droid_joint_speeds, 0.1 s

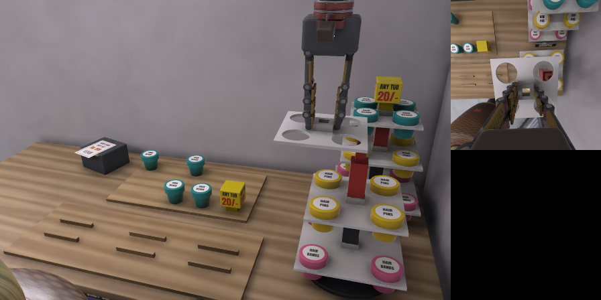R joints 33 16 19 75 0 71 -42, 557 -341 357, -1 1 -100, 15 -99 -1, 35. Torso joints 259. Base. Camera -122 -487 618, 80 42 -43, 45 -89 -4

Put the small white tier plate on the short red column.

[0.14, 0.37, -0.11, -0.39, 0.00, 0.12, -0.14, 0.81, 0.000, 0.000, 0.000, 0.00]
